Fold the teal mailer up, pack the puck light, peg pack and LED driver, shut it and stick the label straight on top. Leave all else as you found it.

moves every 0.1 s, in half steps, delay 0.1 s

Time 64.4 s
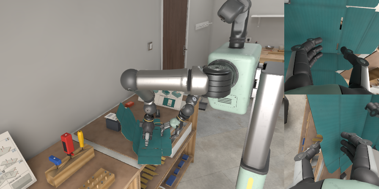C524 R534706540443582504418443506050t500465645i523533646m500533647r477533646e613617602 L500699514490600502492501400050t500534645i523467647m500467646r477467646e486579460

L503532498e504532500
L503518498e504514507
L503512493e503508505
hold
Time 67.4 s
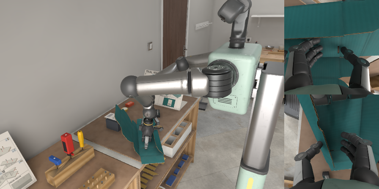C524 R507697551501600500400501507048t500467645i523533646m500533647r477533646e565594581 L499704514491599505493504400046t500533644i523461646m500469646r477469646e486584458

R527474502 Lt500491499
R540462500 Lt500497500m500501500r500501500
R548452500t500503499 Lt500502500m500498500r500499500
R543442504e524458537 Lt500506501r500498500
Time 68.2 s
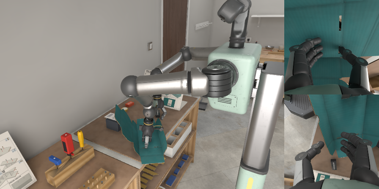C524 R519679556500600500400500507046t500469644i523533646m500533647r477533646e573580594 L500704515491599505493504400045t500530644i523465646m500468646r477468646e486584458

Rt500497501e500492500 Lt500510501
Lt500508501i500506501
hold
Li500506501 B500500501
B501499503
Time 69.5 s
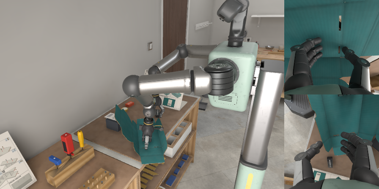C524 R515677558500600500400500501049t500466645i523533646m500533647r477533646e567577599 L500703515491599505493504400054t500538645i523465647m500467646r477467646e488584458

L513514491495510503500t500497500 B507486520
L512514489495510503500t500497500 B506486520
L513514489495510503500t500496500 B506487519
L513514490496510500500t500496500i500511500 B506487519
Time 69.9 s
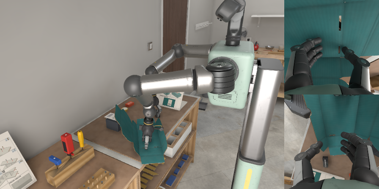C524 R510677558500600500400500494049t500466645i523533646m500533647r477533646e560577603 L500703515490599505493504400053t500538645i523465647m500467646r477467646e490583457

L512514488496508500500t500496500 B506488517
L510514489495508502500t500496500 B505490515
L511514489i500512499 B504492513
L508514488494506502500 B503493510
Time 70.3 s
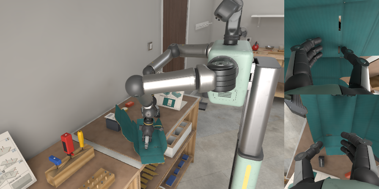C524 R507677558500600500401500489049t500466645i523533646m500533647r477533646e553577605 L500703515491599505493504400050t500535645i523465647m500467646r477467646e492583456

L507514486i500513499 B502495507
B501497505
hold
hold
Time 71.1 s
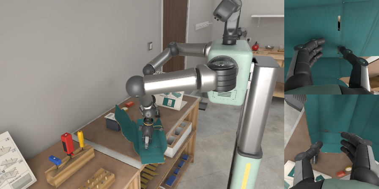C524 R505676564495600500405495469049t500466645i523533646m500533647r477533646e555574612 L500704514491599505494504400047t500532644i523476646m500467646r477467646e492584456

R502492551496406529500e571478563 L502514499t500502500i500491501
R498492544496404529500 Lt500502501i500488502
R489496538496404529500 Li500486502
R478502538496404529500 Lt500503501i500485502
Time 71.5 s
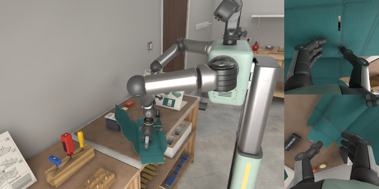C524 R505674575479597487448478417049t500466645i523533646m500533647r477533646e571570626 L500704515491599504494503400048t500533644i523477645m500467646r477467646e493584457

R471506535496406529500e523500515 Li500484502
R466510534497402531500e501498504 Lt500504501i500484502
R464510529497404531500e483502489 L501514497t500504502i500485503
R465512520496406529500e462508478 Lt500504502i500486503
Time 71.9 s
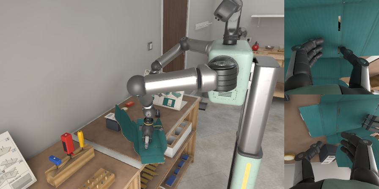C524 R499675583474591467522472407049t500466645i523533646m500533647r477533646e577570630 L500704515491600504494503400048t500533644i523470645m500467646r477467646e493584457

R466518507496406529500e447522467
R466524494496406529500e430530452 Lt500504502i500487503
R465528486497404531500e419530435
R465528481496408529500e415538419 Lt500505501
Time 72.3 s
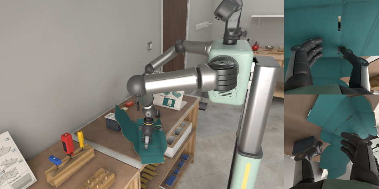C524 R492679585486585449583482447049t500466645i523533646m500533647r477533646e566574623 L500704515491600504494503400049t500533645i523467646m500467646r477467646e493584457

R465536475499424524500e421548410
R463544471499444520500 Lt500506501
R474556471500468511500 Li500487502
R489562472
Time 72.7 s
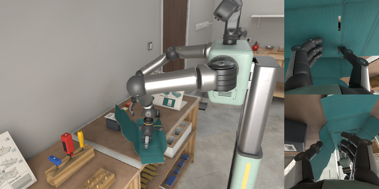C524 R484687581502583444600499502049t500466645i523533646m500533647r477533646e550583605 L500704515491600504494504400049t500533645i523468646m500467646r477467646e493584456

R510552475
R531538480 Lt500507501
R554524473502500499500
R569512461507498495500t500513500e525486542
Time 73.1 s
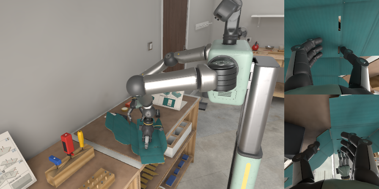C524 R483696577501583445600502506060t500455645i523533646m500533647r477533646e549590600 L500704515491600504493504400049t500534645i523467646m500467646r477467646e492584456

R566504443515496494500t500519499 Li500487502
R551500431524494495500t500522499
R527494432525496497500t500519498 Lt500500501
R520500428518498495500t500519498 Lt500498501i500491502
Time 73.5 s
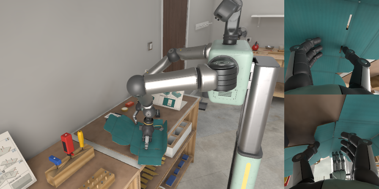C524 R493697568500589454600503506057t500458645i523533646m500533647r477533646e553584609 L500703515491600504493504400055t500540645i523463647m500467646r477467646e493584456

R513502433511498496500t500510499 Li500493502
R505496447t500497500 Lt500497500i500494502
R503492469502500499500t500493501 Lt500497500i500495502
R501482487t500493501 Lt500496500i500497502
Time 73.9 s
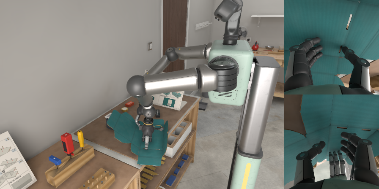C524 R496697554502593463600500507042t500473644i523533646m500533647r477533646e550583604 L500703515491600504493504400054t500539646i523462647m500467646r477467646e493584456

R501458504t500495501 Lt500495500i500498502
R506440517 Li500499502
R518436530 Lt500494500
R531444542 Lt500493500i500501501
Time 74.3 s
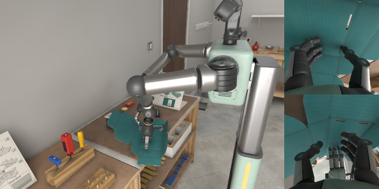C524 R497689554502593463600500506049t500466645i523533646m500533647r477533646e551577607 L500703515492600505493504400054t500539645i523462647m500467646r477467646e492583456

R547462561e545462551
R560484573e555474554 Lt500492499i500503501
R564502578497500499500e563502559 Lt500491499
R560516578495500498500e563522553 Lt500490499i500504501
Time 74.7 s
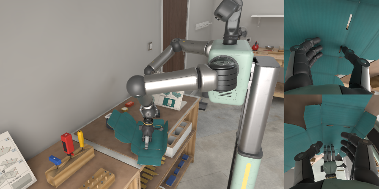C524 R507680567502593463600501506049t500466645i523533646m500533647r477533646e562569619 L500703515492600505493504400054t500538645i523462647m500467646r477467646e492584456

R549536567491500499500 Li500504501
R536552544489498500500 Lt500493500i500504501
R518560514e507552502 Li500504501
R500562489497500499500 Lt500495500i500505501
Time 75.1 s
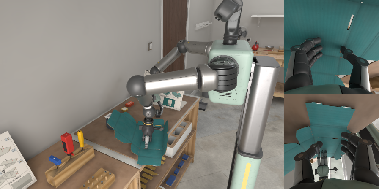C524 R518687581502590457600501507049t500466645i523533646m500533647r477533646e573575627 L500704515492600505493505400049t500534645i523465647m500467646r477467646e492584456

R481546477
R464524478 Li500506501
R453512473506500500500
R452506465509500501500 Li500507500
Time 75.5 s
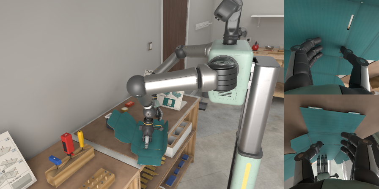C524 R514698578503590456600500507049t500466645i523533646m500533647r477533646e569584623 L500703515492600505493504400049t500534645i523464647m500467646r477467646e492584456

R464500452507500502500 Lt500496499
R480500441507502502500 Li500507500
R493498436 Li500508500
R500498440503500501500 Lt500496500
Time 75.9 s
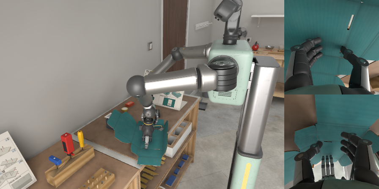C524 R506699568502592461600500507049t500466645i523533646m500533647r477533646e561585616 L500704515492600505493504400049t500534645i523465647m500467646r477467646e492584456

R502496454 Li500508500
R501492474502500499500 Li500509500
R498472494
R497450508
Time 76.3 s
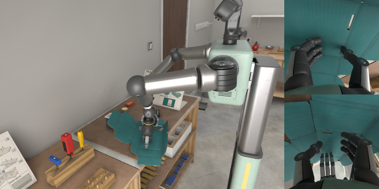C524 R506698559502593463600500507049t500466645i523533646m500533647r477533646e558586614 L500704515491600505493505400050t500534645i523465647m500467646r477467646e493584456

R500434522500506504500 Li500509500
R510432531500514511500
R528446539496532523500
R541462544495548536500e640496590 Li500510500
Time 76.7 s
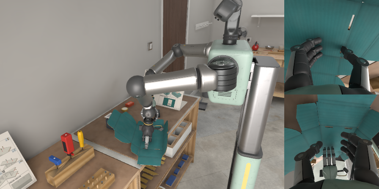C524 R507685563496593463600504501049t500466645i523533646m500533647r477533646e565579621 L500704515492599506493505400050t500535645i523466646m500467646r477467646e492584456

R541474540494548534500
R522484519495528519500
Li500510500
hold
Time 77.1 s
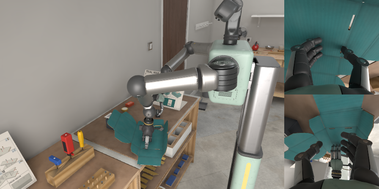C524 R514679571466587465592525471049t500465645i523533646m500533647r477533646e590579635 L500704516491599506494505400051t500536645i523466646m500467646r477467646e492584455

hold
hold
R503500501 Li500511500
R503500501
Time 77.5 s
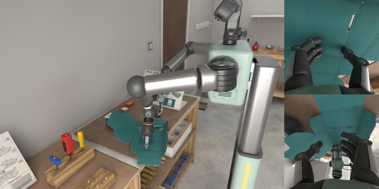C524 R513679570465587465592525471049t500465645i523533646m500533647r477533646e590579635 L500704515491599506494505400050t500535645i523466646m500467646r477467646e492584456

Lt500494499
Li500511500
hold
hold
R505530530508490477500t500497500i500503500m500503500r500503500 Lt500498499i500507500m500502500r500502500
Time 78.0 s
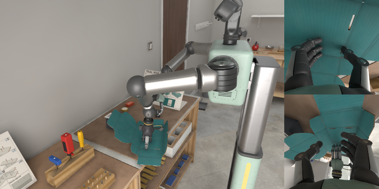C524 R513679571465587465592525471049t500465645i523533646m500533647r477533646e590579635 L500704516491599506494505400051t500535645i523466647m500467646r477467646e492584455

R510562560518482457500t500494500i500506500m500506500r500506500 Lt500499500m500505500r500504500
R508568561518482452500t500491500i500510500m500509500r500509500 Li500506500
R509564550516484458500t500489500i500511500m500511500r500511500 Lt500499500i500505500m500505500r500504500
R505556530510490475500t500491500 Lr500504500
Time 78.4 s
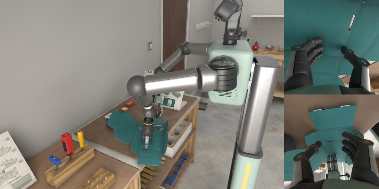C524 R516690581491595471598504482058t500461645i523538646m500538647r477538646e577579629 L500704516491599506494505400048t500536645i523467646m500470646r477470646e492584456

R504548511505496492500
R505542502 L501508491t500494499i500503500m500502500
R502532499 L499500492t500481496i500510499m500508498r500507498
R499526498 L499480492t500470490i500516497m500514496r500513496
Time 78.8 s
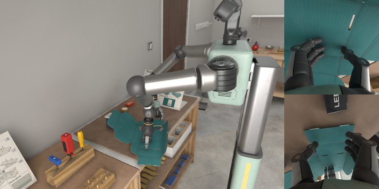C524 R517701586504597475599493487074t500453645i523545646m500545647r477545646e569584623 L500704516491599505494505400044t500535645i523466646m500473646r477473646e492584456

R501526497 L499454492501502502500t500468488i500518496m500515495r500514496
R506526498t500496500 L492434479510508503500t500506503i500500501m500494502r500495502e489450444
Rt500494501 L483426462521514505500i500494503e493444398
L485454467517510504500
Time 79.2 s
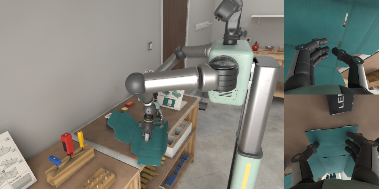C524 R516703586502597476599495486071t500457644i523547645m500546647r477545646e568585623 L499695513490599509491508401007t500510637i523481643m500486643r477484643e491578450

Rt500493501i500499502 L492484486507504502500t500510503m500494501r500495501
Rt500492501
Rt500491501
Rt500490502i500499502
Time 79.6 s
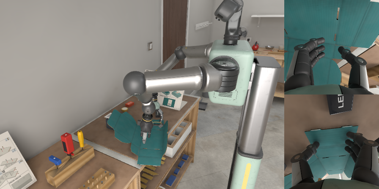C524 R516703586502597477599495486071t500456644i523547646m500546647r477546646e568585623 L497689509488598517486515402037t500528645i523473647m500473647r477474646e491573439

Rt500489502
R500500500500500500500t500489501i500499502
Rt500488501
Rt500495500
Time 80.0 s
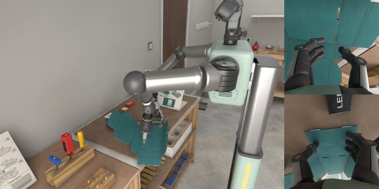C524 R516702586502597477599495486076t500452646i523545647m500546647r477546646e569585623 L497689509489598516486515402038t500528645i523473647m500473647r477473646e491573439

Rt500502500i500498500
Rt500503499
Rt500505499i500500499m500499499r500499500 L499492492504502500500
R504508499t500511499i500498499m500496499r500496500 L478466466520514503500
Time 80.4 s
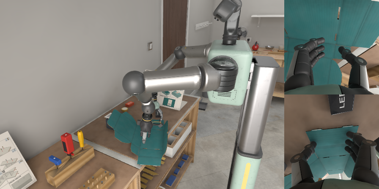C524 R515702586502597477599495486080t500448645i523547647m500546647r477546646e568585623 L497689509489598516486515402038t500528645i523473647m500473647r477473646e491573439

R501512497497500499500t500516499i500495500m500493500r500493500 L462438440534524506500
R506514498t500513500i500493500m500495500r500495500 L454426430542528510500
R507518497499500496500t500509500m500499500r500499500 L447430441546528508500
Rt500504500i500494500m500502500r500502500e492516490 L428442463549530509500e581530364
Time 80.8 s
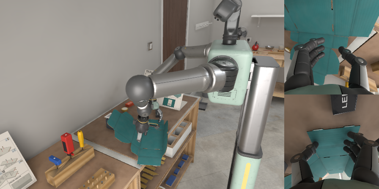C524 R514703586502597476599495486067t500455644i523549646m500540646r477540646e568585623 L490677499488592538471534410038t500528645i523473647m500473647r477473646e498569408

R510518498t500501500m500503500r500503500 L411456487551532510500e557542420
Rt500500501i500496500m500503500r500503500 L396464497553534510500
Rt500500501i500497501m500503500r500503500 L392468509551534510500
Rt500500501 L393476522549532511500
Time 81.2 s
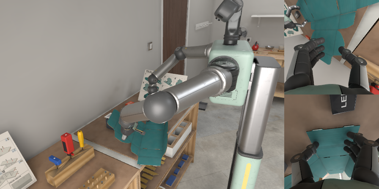C524 R515703586502597476599495486069t500455644i523547646m500542646r477543646e568586622 L471666494496570571449560438038t500528645i523473647m500473647r477473646e511575389

Rt500499501i500498501 L402490535544528509500
Rm500501500r500501500 L412504551535522508500
Rt500498501m500501500 L424512559526516507500
Rr500501500 L458508542514508503500
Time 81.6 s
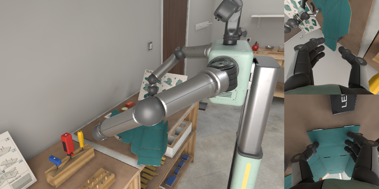C524 R514703586502597476599495486071t500456644i523548646m500544646r477544646e568586623 L449663501510543590434570473038t500528645i523473647m500473647r477473646e502586403

L489502515504502500500
Rm500501500 L501498502
hold
hold
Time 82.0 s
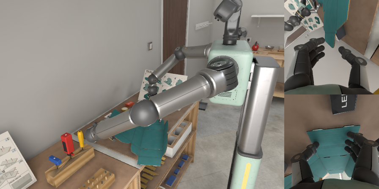C524 R514703586502597476599495486071t500455644i523548646m500545646r477545646e568586623 L443664506513537592432571481038t500528645i523473647m500473647r477473646e500592412

hold
L500500504
L500500506
hold
